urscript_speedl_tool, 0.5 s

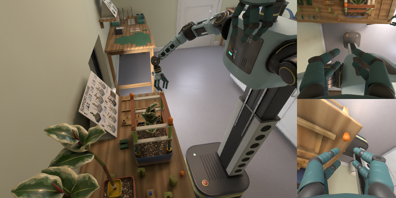R 64 753 1004, 21 94 -28, 80 0 60, 31, tips 18 -24 131, 19 23 131, -19 23 131, -19 -23 131. L 282 180 492, 0 100 0, -12 0 99, 30, tips 19 23 131, 19 -23 131, -19 -23 131, -19 23 131. Base. Camera 834, -4 65 76, 100 6 0

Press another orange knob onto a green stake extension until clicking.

speedl(in_tool([0.028, -0.002, 0.071, 0.01, 0.01, 0.01]), a=5) # right
rq_move(185) # right
set_thumb([0.000, 0.000, 0.000]) # right
set_index([0.000, 0.000, 0.000]) # right
set_middle([0.000, 0.000, 0.000]) # right
set_ring([0.000, 0.000, 0.000]) # right
speedl(in_tool([0.000, 0.000, 0.000, 0.00, 0.00, 0.00]), a=5) # left
rq_move(187) # left
set_thumb([0.000, 0.000, 0.000]) # left
set_index([0.000, 0.000, 0.000]) # left
set_middle([0.000, 0.000, 0.000]) # left
set_ring([0.000, 0.000, 0.000]) # left
set_base([0.000, 0.000, 0.000])
